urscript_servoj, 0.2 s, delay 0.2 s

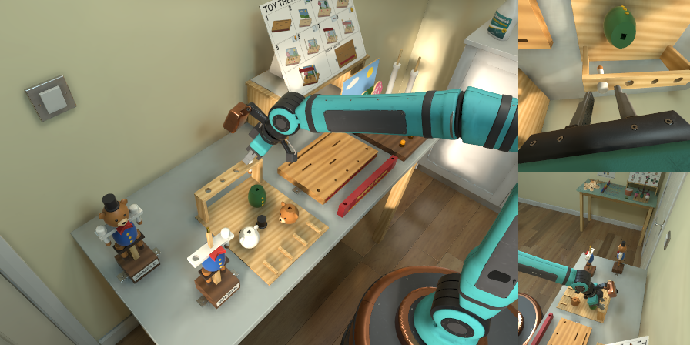R joints -22 -1 112 1 39 -1, 692 251 133, 46 19 -86, -37 93 1, 38. Camera 69 709 875, 54 -42 -73, -62 -79 0
servoj([-0.3768, -0.0166, 1.9476, 0.0101, 0.6813, -0.0093])
rq_move(167)

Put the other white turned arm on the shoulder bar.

servoj([-0.3770, -0.0010, 1.9522, 0.0101, 0.6607, -0.0093])
